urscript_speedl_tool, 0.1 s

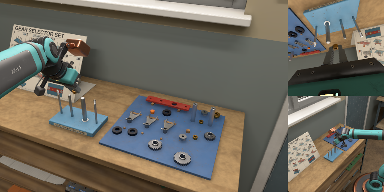R -240 458 787, 22 82 53, -93 1 37, 17. Base. Camera 619, 1 52 85, 100 -3 0

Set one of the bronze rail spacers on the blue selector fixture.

speedl(in_tool([0.018, 0.073, 0.051, 0.00, 0.00, 0.00]), a=5)
rq_move(233)
set_base([0.000, 0.000, 0.00])
